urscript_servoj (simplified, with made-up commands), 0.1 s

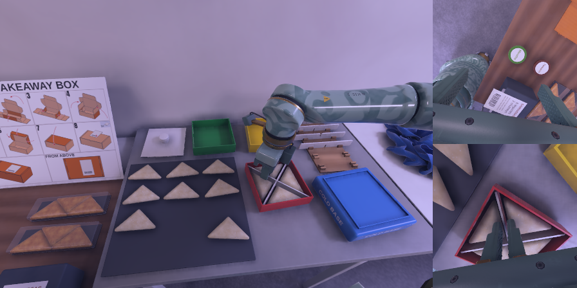R joints 97 62 -96 122 -127 98 -4, 431 -264 42, -1 2 -100, 57 -82 -2, 10. L joints 127 108 -98 138 148 -135 -8, 285 429 155, -1 0 -100, 100 0 -1, 110. Torso joints 235. Base. Head -21 46. Camera 187 -28 470, 66 -25 -71, -35 -94 0
right: servoj([1.6903, 1.0767, -1.6710, 2.1296, -2.2144, 1.7142, -0.0730])
right: rq_move(232)
left: servoj([2.2211, 1.8897, -1.7060, 2.4037, 2.5813, -2.3636, -0.1476])
left: rq_move(0)
set_torso([0.235])
set_base([0.000, 0.000, 0.0000])
set_head([-0.3583, 0.7952])

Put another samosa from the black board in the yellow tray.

right: servoj([1.6969, 1.0790, -1.6690, 2.1316, -2.2107, 1.7209, -0.0771])
right: rq_move(216)
set_head([-0.3555, 0.7953])
